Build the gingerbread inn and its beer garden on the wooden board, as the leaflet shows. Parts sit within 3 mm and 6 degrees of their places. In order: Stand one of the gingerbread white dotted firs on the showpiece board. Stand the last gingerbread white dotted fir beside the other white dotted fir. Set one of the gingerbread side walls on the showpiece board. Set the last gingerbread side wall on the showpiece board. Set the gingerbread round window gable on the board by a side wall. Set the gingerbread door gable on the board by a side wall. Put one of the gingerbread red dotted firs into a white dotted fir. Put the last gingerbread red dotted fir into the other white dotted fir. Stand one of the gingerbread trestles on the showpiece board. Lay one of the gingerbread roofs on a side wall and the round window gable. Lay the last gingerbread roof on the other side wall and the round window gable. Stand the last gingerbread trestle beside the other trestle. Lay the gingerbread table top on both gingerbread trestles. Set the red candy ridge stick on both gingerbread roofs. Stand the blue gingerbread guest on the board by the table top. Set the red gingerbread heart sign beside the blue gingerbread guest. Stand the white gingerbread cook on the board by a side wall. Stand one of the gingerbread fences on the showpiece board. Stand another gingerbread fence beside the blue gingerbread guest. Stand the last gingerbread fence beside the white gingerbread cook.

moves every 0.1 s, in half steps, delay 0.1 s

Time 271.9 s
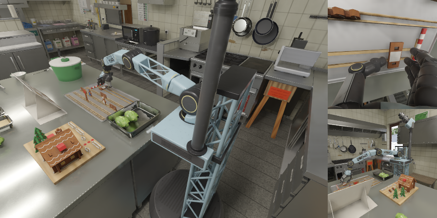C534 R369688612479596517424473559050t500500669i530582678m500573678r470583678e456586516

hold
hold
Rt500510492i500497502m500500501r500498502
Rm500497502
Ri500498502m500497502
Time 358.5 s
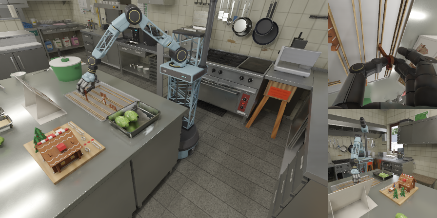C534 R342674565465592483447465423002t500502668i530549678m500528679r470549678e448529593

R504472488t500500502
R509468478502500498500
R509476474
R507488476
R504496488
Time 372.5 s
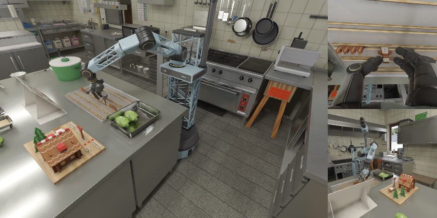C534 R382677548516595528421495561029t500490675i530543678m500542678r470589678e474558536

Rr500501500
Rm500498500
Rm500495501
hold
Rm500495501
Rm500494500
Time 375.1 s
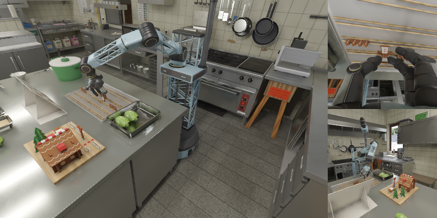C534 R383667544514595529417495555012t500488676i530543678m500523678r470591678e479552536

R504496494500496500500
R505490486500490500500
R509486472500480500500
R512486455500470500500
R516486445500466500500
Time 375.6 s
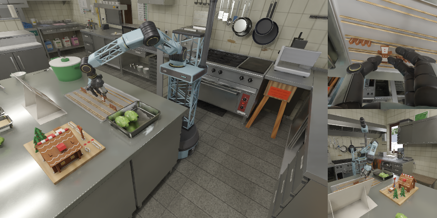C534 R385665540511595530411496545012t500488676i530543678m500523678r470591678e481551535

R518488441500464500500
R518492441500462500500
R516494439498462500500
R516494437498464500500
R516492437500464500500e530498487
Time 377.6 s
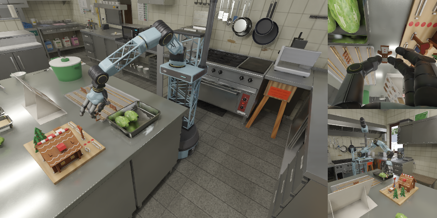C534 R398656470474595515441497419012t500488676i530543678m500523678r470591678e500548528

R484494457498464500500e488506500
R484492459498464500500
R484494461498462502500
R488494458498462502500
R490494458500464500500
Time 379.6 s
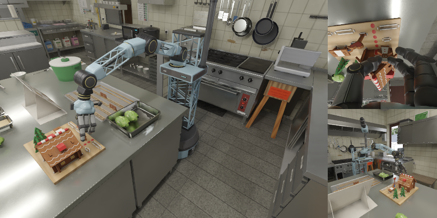C534 R393655424480595477571498430012t500488676i530543678m500523678r470591678e475565531

R501562484498482500500
R500554494
R500538498498498500500
R502522500
hold
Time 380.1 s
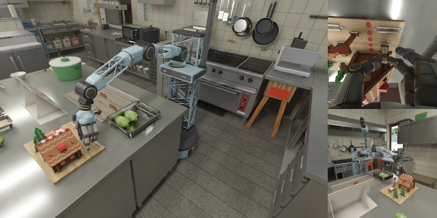C534 R393669421482595474579498439012t500488676i530543678m500523678r470591678e472575530

hold
hold
hold
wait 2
R502500500500500502500
R504502500500500506500
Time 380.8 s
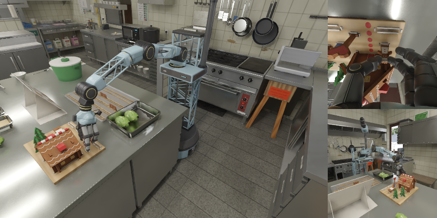C534 R393669421482595474579498439012t500488676i530543678m500523678r470591678e472575530

R504504500500500508500
R504508500500500508500
R502514502
R502516500
hold
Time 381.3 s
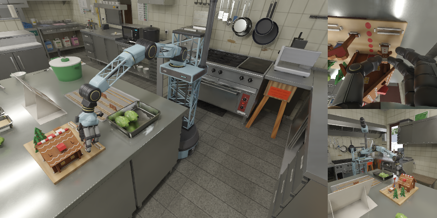C534 R394671421477594474579503439012t500488676i530543678m500523678r470591678e475573529

hold
hold
hold
hold
R500502500502502500500
hold
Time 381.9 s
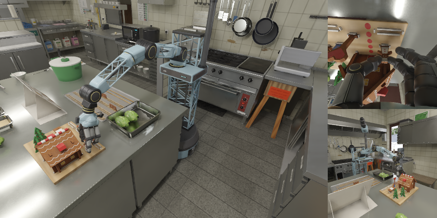C534 R394672421477594474579503439012t500488676i530543678m500523678r470591678e475573529

R502502500502500500500
hold
hold
hold
Rt500492500m500506500
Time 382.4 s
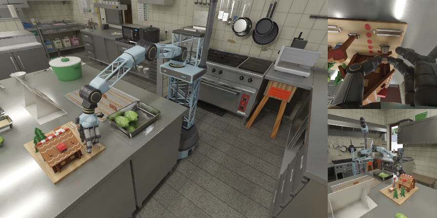C534 R394673421477594476579503439012t500488676i530543678m500523678r470591678e475575528

Rt500494499m500505499
Rt500495498
Rt500496500m500506500
Rt500498501m500507501
Rt500499501
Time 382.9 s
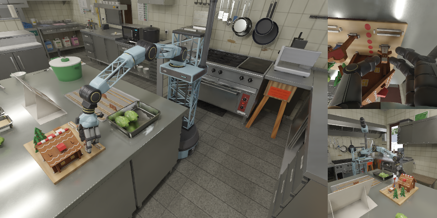C534 R394673421477594476579503439024t500482675i530543678m500529678r470591678e475575528

Rm500504500
hold
hold
hold
hold
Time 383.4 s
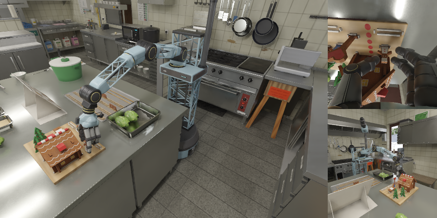C534 R394673421477594476579503439030t500481676i530543678m500534678r470591678e475575528

hold
hold
hold
hold
R500484500
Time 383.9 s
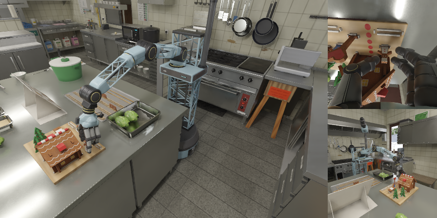C534 R394673421477594476579503439030t500481676i530543678m500534678r470591678e475575528

R500466500
R498440504500502500500e510472504
R499428516500504498500
R496446544498512496500
R491478578496520494500
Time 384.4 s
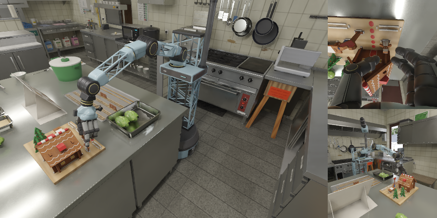C534 R394660423477594476577502437030t500481676i530543678m500534678r470591678e477568530

R488500599496526492500
R490506604496528492500
R490510606496528492500
R488510607496528492500
R488512607496528490500
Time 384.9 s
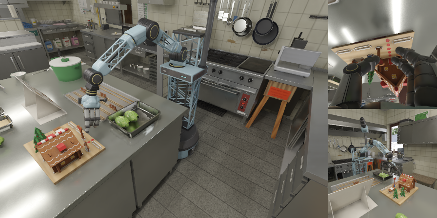C534 R390660450477594476559494419030t500481676i530543678m500534678r470591678e478545541

R490512606496528490500e499454538
R488512607496528492500e499458536
R490510604498528492500
R488512607498528490500
R488512607496528490500
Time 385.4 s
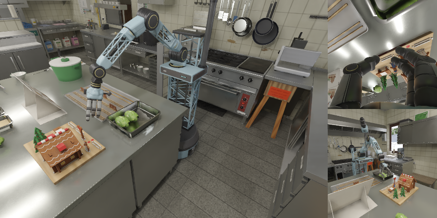C534 R387664480478595478535486407030t500481676i530543678m500534678r470591678e477532552

R488512607496528492500
R490510606496528492500
R490512606496528492500
R488512609496528490500
R488512607496530490500
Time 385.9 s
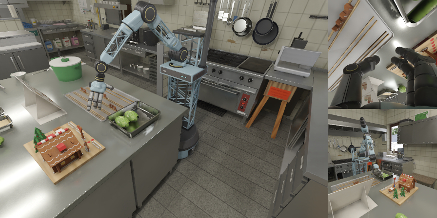C534 R384667509479595478508480402030t500481676i530543678m500534678r470591678e473523566

R488512607496530492500
R490512606496528492500e484484547
R488512609496528492500e482486547
R488512607496528492500e478488551
R488510607494528492500e478490553
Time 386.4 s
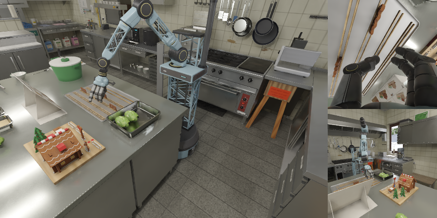C534 R381671538480596479479475405030t500481676i530543678m500534678r470591678e467518580

R490512608494528492500e478492553
R490512606496528490500e476494553
R488512605496528490500e476498553
R490514600496528492500
R491516588496524494500
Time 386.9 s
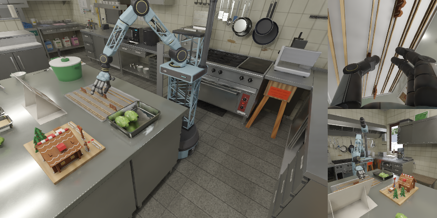C534 R378674567482596479453473416030t500481676i530543678m500534678r470591678e461516595

R493518572496520494500
R494520548498514496500
R497520528500508498500
R500514512
hold
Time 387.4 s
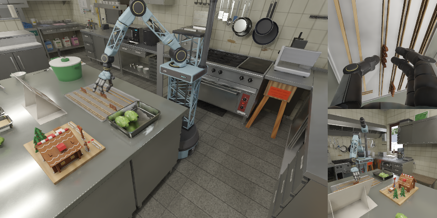C534 R376679582483596479440473424030t500481676i530543678m500534678r470591678e455518604

hold
hold
Rt500514496i500502500m500508501r500504498
Rt500515494m500508500r500493502
Rt500515494m500507500r500490504
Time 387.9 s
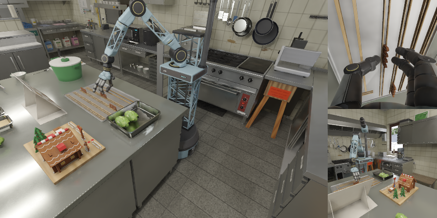C534 R376679582483596479440473424028t500486675i530543678m500538678r470592678e455518604

Rt500512495m500505500r500490504
Rm500503500r500490503
Rt500505498r500493502
Rr500494501
Rr500495501
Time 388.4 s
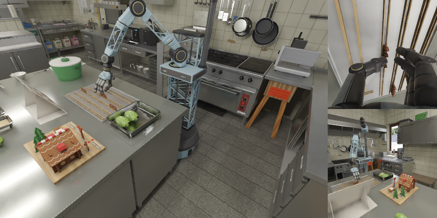C534 R376679582483596479440473424020t500501669i530544678m500544678r470577683e455518604

hold
Rr500496501
Rr500497500
Rr500497500
Rr500498500
Rr500497500
Rr500497500
Rr500497500
Rr500497500
Rr500497500
Rr500497500
Rr500497500
Rr500497500
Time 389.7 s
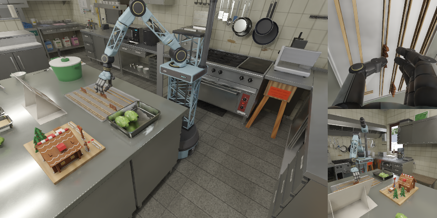C534 R376679582483596479440473424020t500501669i530544678m500544678r470564683e455518604

hold
Rr500497500
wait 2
Rr500498500
Rr500498499
hold
Rr500498499
Rr500497500
Rr500497500
Rr500497500
Rr500498499
R500508500r500498499
R500520500r500498499
R498532500r500497499
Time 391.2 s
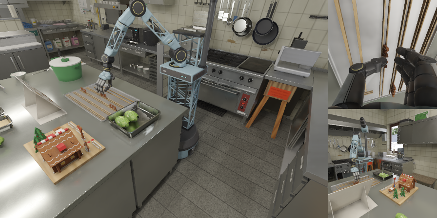C534 R376680582483596479440473424020t500501669i530545678m500544678r470555682e454518604

R498542500r500497499
R496536496r500497499
R494518490r500497499
R496504490r500497499
R498500496r500497499
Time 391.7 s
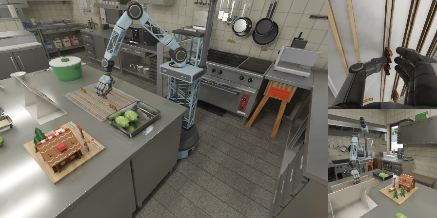C534 R375688581483596479440473424020t500501669i530545678m500544678r470550680e449524605

Rr500497499
R500500500r500497499
Rm500498500r500497499
Rm500494501
hold
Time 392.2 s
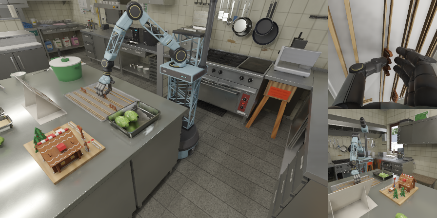C534 R375688580483596479440473424019t500501669i530545678m500544678r470545678e449524604

Rm500494501
Rm500493500
Rm500493500
Rm500492500
Rm500493500
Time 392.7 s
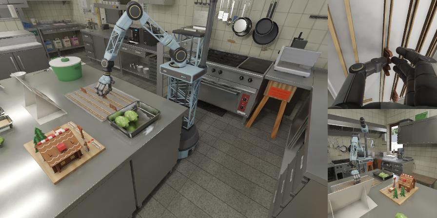C534 R375688580483596479440473424009t500501669i530545678m500533679r470545678e449524604

Rm500493499
Rm500492499
Rm500492498
Rt500499501m500491498
Rt500498502m500491497
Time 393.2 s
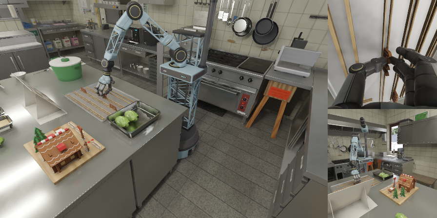C534 R375688580483596479440473424003t500500669i530545678m500526679r470545678e449524604

Rt500498502m500491497
R500494500t500498502m500491497
R500486500
R500476492
R497468480
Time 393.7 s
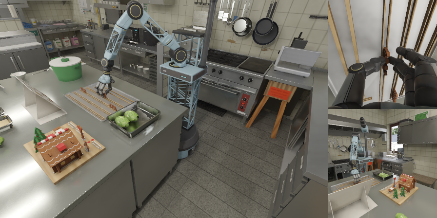C534 R375686580483596479440473424003t500497672i530545678m500524678r470545678e450523604

R495472474
R493484474
R495494482e507502476
R498498492e503502484
Re500500496
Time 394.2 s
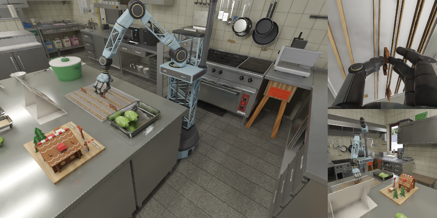C534 R374681575483596479440473424004t500496672i530545678m500523678r470545678e453521598

hold
hold
R498498490
R495496474502500498500
R488494446
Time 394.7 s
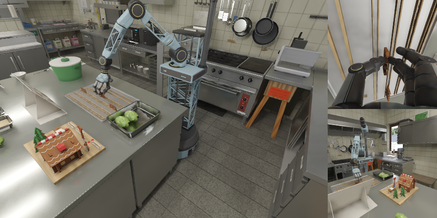C534 R373681573483596479440473424004t500496672i530545678m500523678r470545678e454521597

R481494421502500498500
R478494405504500498500
R478492399
R478492395504500498500
R476492397
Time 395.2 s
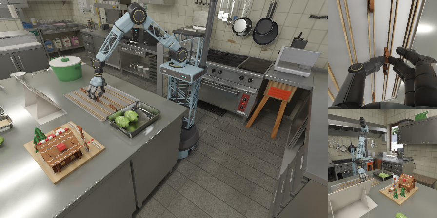C534 R368679550485597482440477424004t500496672i530545678m500523678r470545678e456527581

R476494395502500500500
R476494397502500500500e511548430
R476494395504500498500e509552434
R478494395e504554442
R476492397502498500500
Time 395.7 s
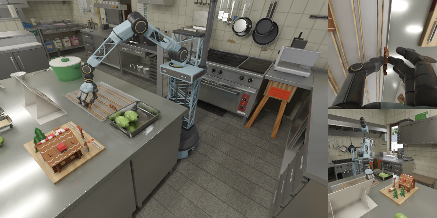C534 R362677521488598486439481423004t500496672i530545678m500523678r470545678e459539562

R476492397502498498500
R476494395502500498500
R476496397502500500500
R476494403502500500500
R478494409
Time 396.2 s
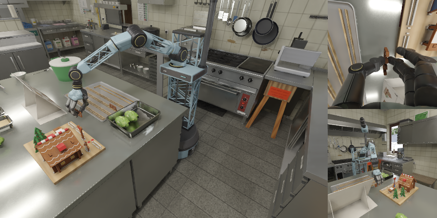C534 R355675493490599489439485422004t500496672i530545678m500523678r470545678e458558549

R481500419500500498500
R483508431
R486516449500498500500
R493520472
R498518492
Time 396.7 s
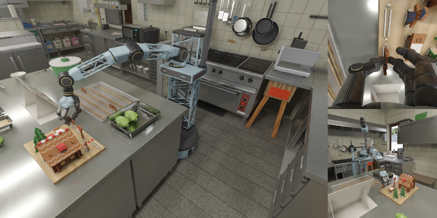C534 R351677474491599491440487421004t500496672i530545678m500523678r470545678e451581544

hold
R500502500
R500500500
hold
hold
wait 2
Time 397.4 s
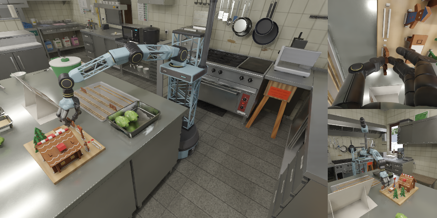C534 R351679474491599490440486421004t500496672i530545678m500523678r470545678e451584544

R500500500502502498500
R500502498506502498500
R498508498506500500500
R498512498504500500500
R500514500
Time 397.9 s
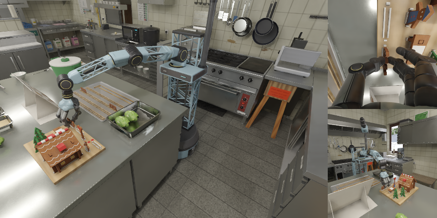C534 R351680473492599493439489421004t500496672i530545678m500523678r470545678e450589544

R498514500
hold
hold
hold
hold
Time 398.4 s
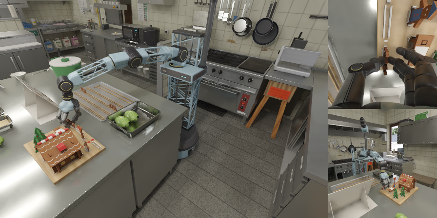C534 R351682474492599494439490422004t500496672i530545678m500523678r470545678e449592545

hold
R502502500502500500500
R502504500502500502500
hold
hold
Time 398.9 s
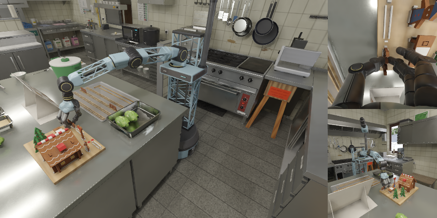C534 R351683473491599494439490421004t500496672i530545678m500523678r470545678e449592544

hold
hold
Rt500493504m500506500
R500500500t500488505m500505499
Rt500485506
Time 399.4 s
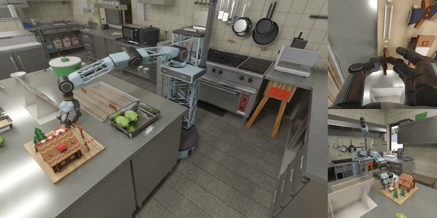C534 R351683473491599494439490421008t500494674i530545678m500525678r470545678e449592544

Rt500493502m500506500
Rt500501500m500507501
Rt500505498
Rt500505498
hold
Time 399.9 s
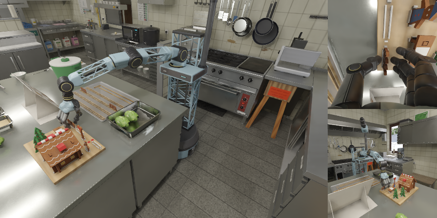C534 R351683473491599494439490421023t500487676i530545678m500533678r470545678e449592544

hold
R500484500
R500466502
R498444510
R493434524498500500500
R486452557494502498500e509420514
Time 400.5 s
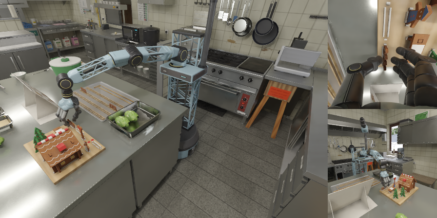C534 R351676474491599494439490421022t500489675i530545678m500534678r470545678e450587544

R479480587492502496500
R474498603492500496500
R474504605490500496500
R474506607490502496500
R474506607492502496500
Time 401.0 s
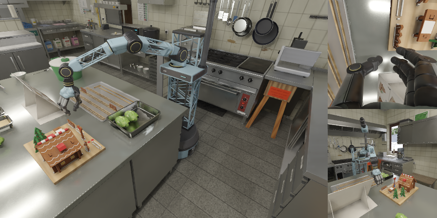C534 R345671496493599487438485423022t500489675i530545678m500534678r470545678e449566553

R474504607492502496500
R474504605490500498500
R474504605490500498500e472474559
R474506607492502496500
R472504605492502496500
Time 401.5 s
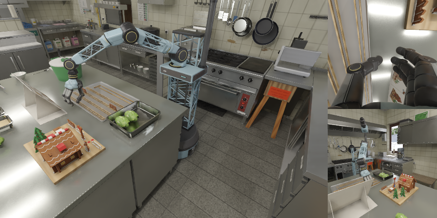C534 R338672525495597478437480425022t500489675i530545678m500534678r470545678e442556570

R472504607490500496500
R472504607490500496500
R474502607490502496500
R474502607490502496500
R474502607490502496500
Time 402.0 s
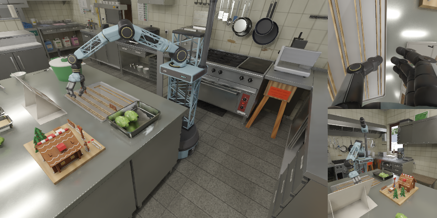C534 R330673554498595469436475428022t500489675i530545678m500534678r470545678e433553589

R472504605490502496500e471516569
R472502605490500496500e473522567
R472502605490500496500
R472502607490502496500
R474502603490502496500
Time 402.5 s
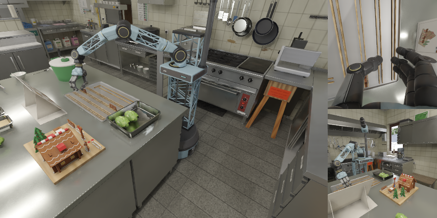C534 R322674583501592461434471431022t500489675i530545678m500534678r470545678e425558609

R476504599492500496500
R477508585492500498500
R483514569494502498500
R490516544
R495516524498500500500
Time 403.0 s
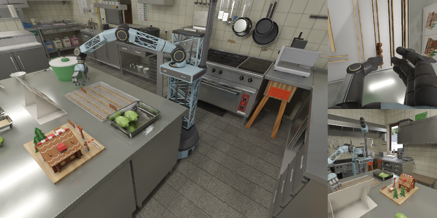C534 R316676607503589454432468434022t500489675i530545678m500534678r470545678e419567627

R498510508
hold
hold
hold
Rt500515492i500504500m500508501r500504500
hold
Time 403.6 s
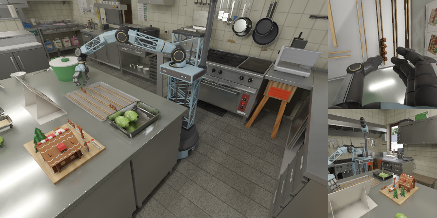C534 R315678611503588453433467434022t500489675i530545678m500534678r470545678e418570629

Rt500513492m500507500
Rm500506500
Rm500506500
Rm500506500
Rm500504499
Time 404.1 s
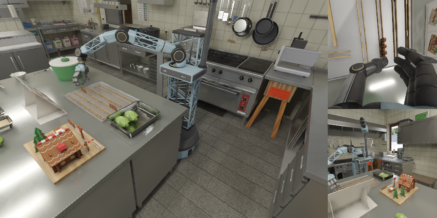C534 R315678611503588453432467434017t500504667i530548678m500544679r470548678e418570629

hold
hold
R500508500
R500520500
R500534500
